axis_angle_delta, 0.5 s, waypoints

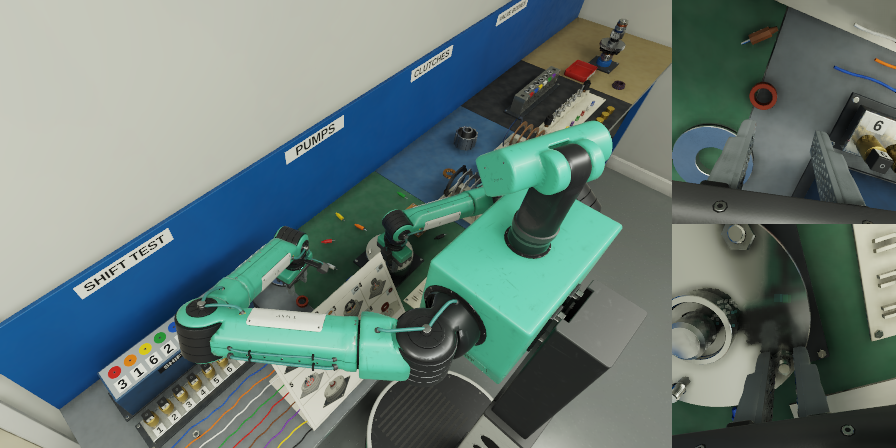R 414 -98 75, 0 0 -100, -100 9 0, 16. L 527 200 160, 0 1 -100, -22 98 1, 45. Base. Camera -68 572 1273, 48 -42 -77, -69 -73 -2

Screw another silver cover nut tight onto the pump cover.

right position: 0.0 0.1 0.0; rotation: 0.00 0.00 1.00 25.6; gripper: 2.9
left position: 0.0 0.0 0.0
base: 0.0 0.0 0.0
